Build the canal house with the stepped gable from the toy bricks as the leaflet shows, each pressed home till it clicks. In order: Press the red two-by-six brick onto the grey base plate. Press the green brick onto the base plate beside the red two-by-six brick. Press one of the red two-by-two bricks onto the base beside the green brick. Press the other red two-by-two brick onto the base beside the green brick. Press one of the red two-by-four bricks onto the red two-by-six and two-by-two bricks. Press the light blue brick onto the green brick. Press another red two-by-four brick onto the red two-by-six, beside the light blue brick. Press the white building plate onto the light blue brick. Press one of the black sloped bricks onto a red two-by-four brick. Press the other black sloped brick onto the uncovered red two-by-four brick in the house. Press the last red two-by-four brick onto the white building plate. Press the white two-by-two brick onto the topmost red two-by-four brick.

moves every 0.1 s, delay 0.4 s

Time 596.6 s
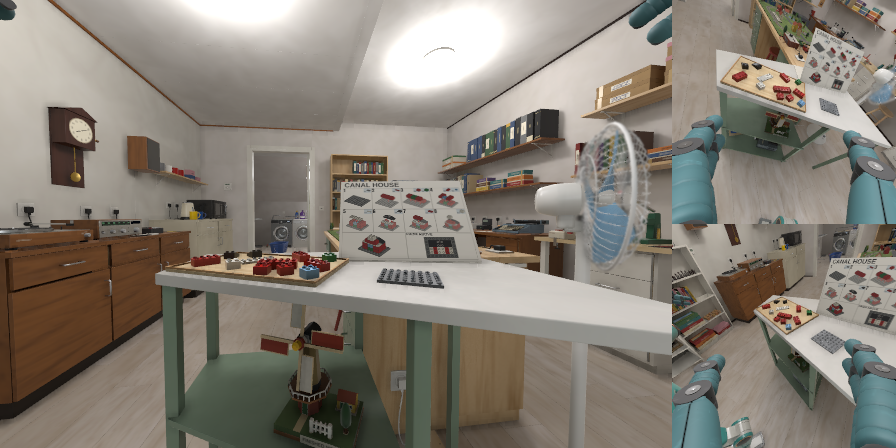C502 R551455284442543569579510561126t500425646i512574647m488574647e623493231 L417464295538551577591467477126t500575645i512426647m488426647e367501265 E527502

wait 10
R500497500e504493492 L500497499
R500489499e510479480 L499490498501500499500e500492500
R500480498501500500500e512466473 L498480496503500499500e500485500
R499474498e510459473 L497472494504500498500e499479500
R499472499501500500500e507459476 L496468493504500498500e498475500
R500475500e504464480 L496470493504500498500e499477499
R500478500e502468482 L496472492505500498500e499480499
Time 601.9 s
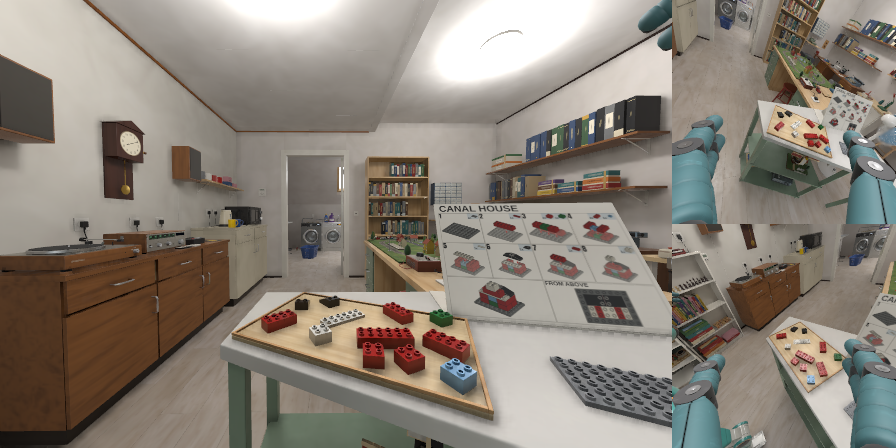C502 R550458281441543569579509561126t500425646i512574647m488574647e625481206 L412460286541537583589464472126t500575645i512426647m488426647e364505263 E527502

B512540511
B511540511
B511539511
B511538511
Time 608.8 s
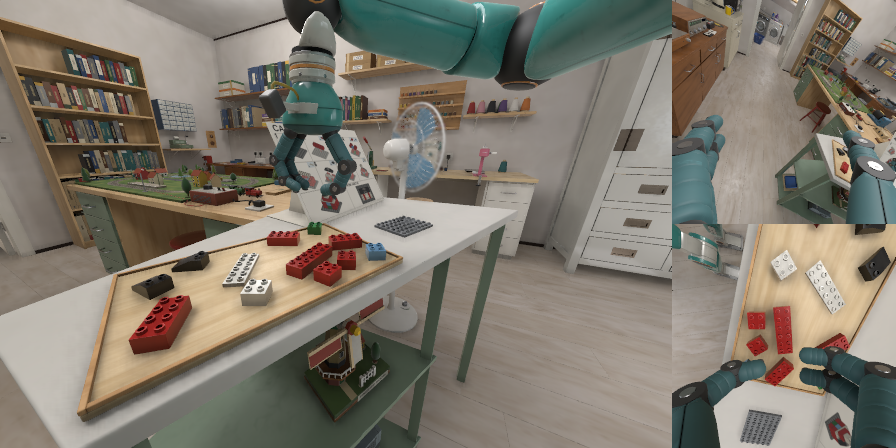C519 R490520337499600502413498549031t500475629i512523631m488523631e565468341 L415453162433537564553463576126t500575645i512426647m488426647e424499110 E455519

hold
hold
hold
hold
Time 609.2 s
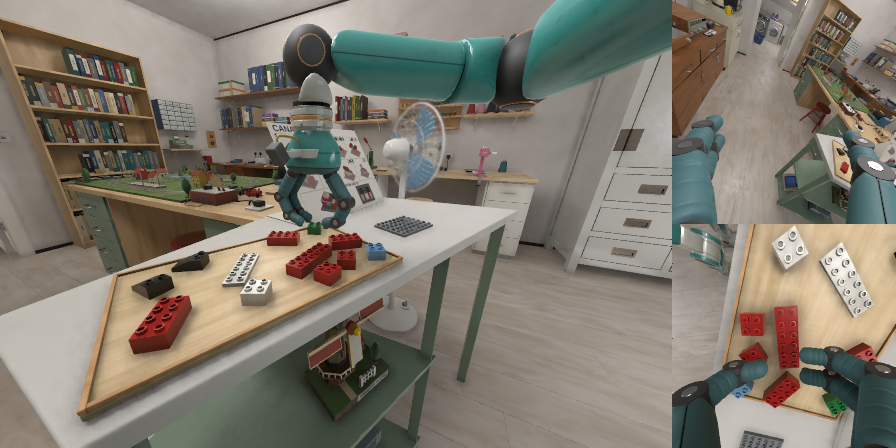C519 R490529337500600500413500549030t500476629i512523631m488523631e565472341 L415453162433537564553463576126t500575645i512426647m488426647e424499110 E455519

R497510499500499499500
R494520498
R495523498
R499519500
R500516500500499500500
R499513500e498503500
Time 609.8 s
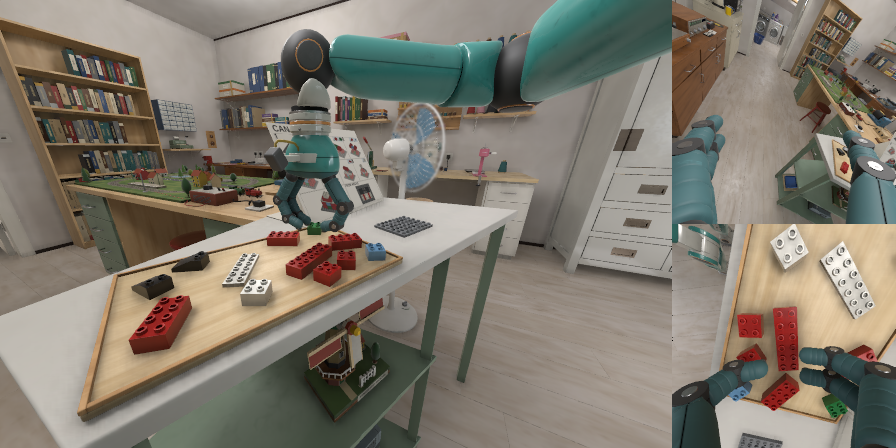C519 R489533337501600500412501548030t500476629i512523631m488523631e563475341 L415453162433537564553463576126t500575645i512426647m488426647e424499111 E455519

R499509500
R499505500
hold
R500501500
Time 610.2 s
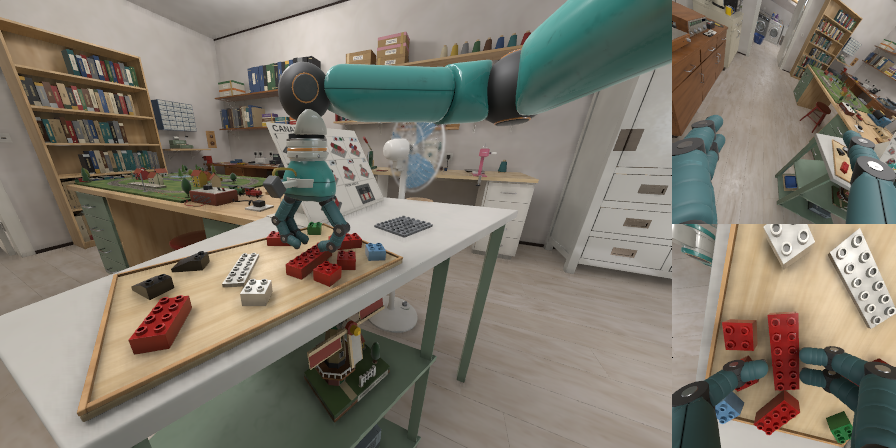C519 R488540337501600500412501547030t500476629i512523631m488523631e562478341 L415453162433537564553464576126t500575645i512426647m488426647e424499111 E455519

Rt500504500i500496500m500496500
Rt500512500i500489500m500489500
Rt500502499i500498499m500498499
Rt500501500i500498500m500498500
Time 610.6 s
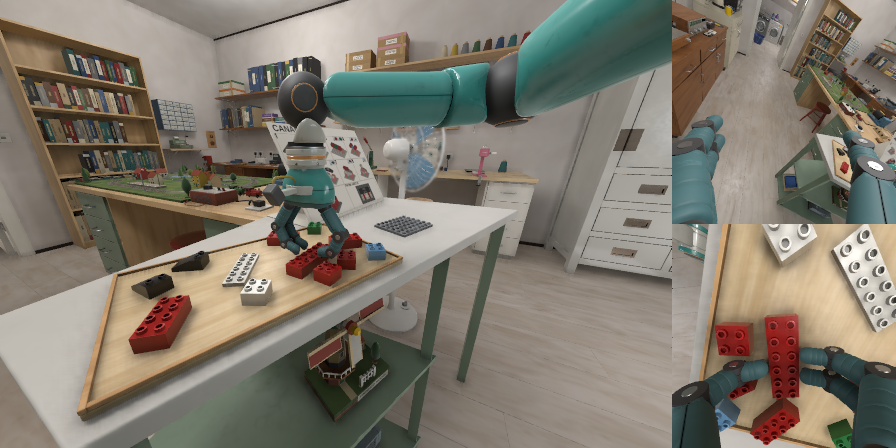C519 R488541337501600500412501548030t500476629i512523631m488523631e562478341 L415453162433537564553463576126t500575645i512426647m488426647e424499110 E455519

Rt500500498i500498499m500498499
Rt500504497i500494498m500494498
Rt500508495i500491496m500491496
Rt500509495
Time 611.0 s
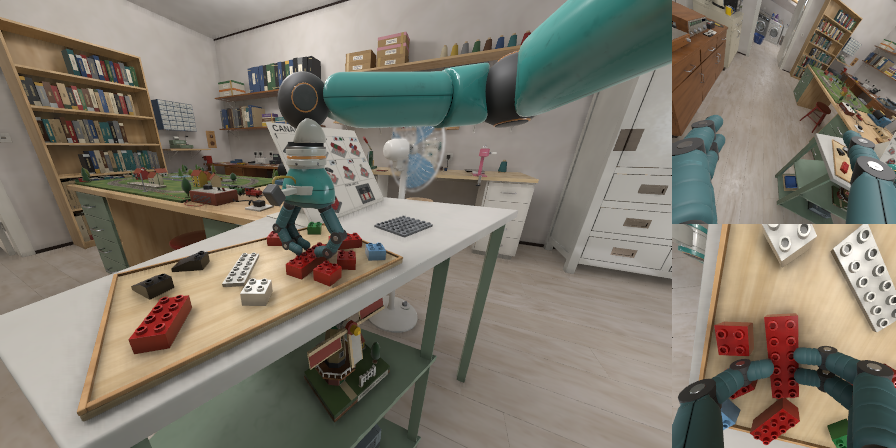C519 R488541337501600500412501548020t500481629i512518630m488518630e562478341 L415453162433537564553464576126t500575645i512426647m488426647e424499110 E455519

Rt500510495
hold
hold
R501485501
R503471503502501501500
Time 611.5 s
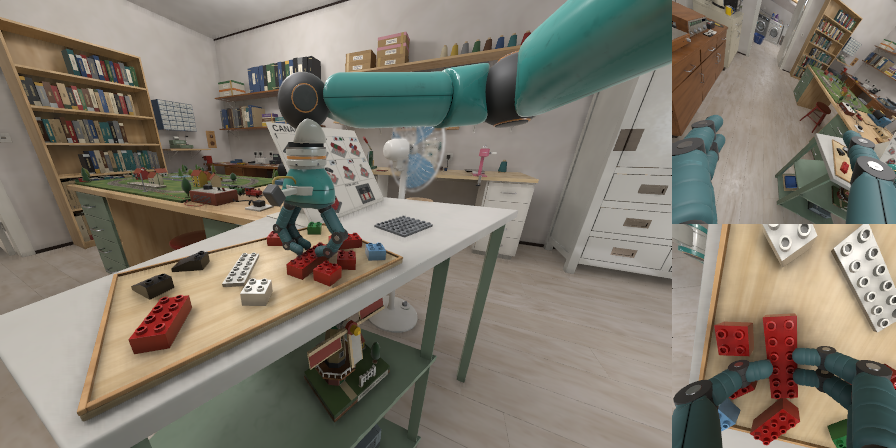C519 R488541337501600500412501548019t500480629i512516630m488516630e562478341 L415453162433537564553463576126t500575645i512426647m488426647e424499110 E455519

R512468511508503506500
R522473520514504509500
R527480525519504511500
R527487526522505512500
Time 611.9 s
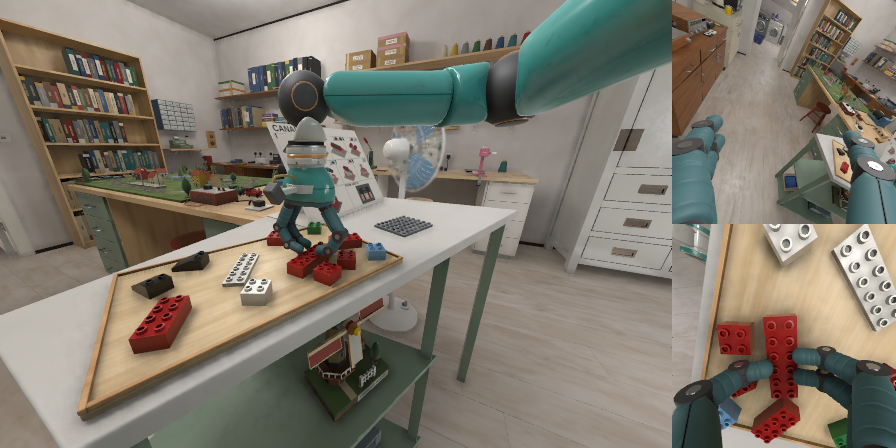C519 R488537337501600500412500548019t500481629i512516630m488516630e563475341 L415453162433537564553463576126t500575645i512426647m488426647e424498110 E455519

R528491526524506512500
R529493527523506510500
R533495532517507505500
R537496538509509501500
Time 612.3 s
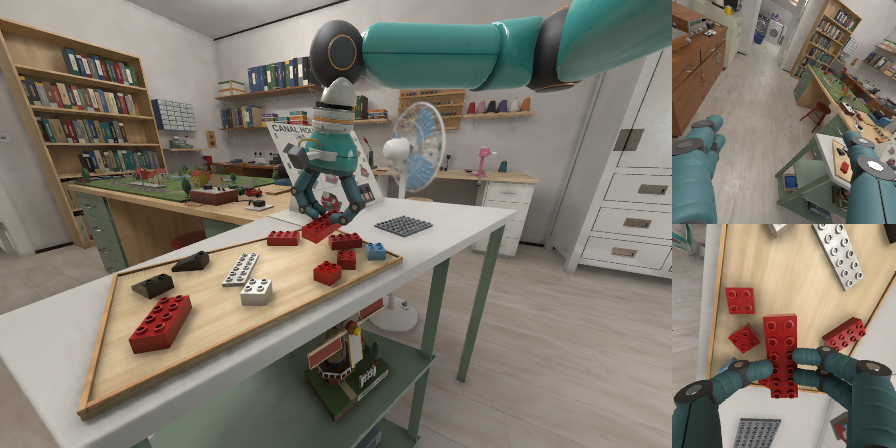C519 R497527346488596523417477550018t500481629i512516630m488516630e581461335 L415453162433537564553464576126t500575645i512426647m488426647e424499110 E455519

R539498543504511499500
R540500543501511498500
R538503541493510497500
R534503538484508495500
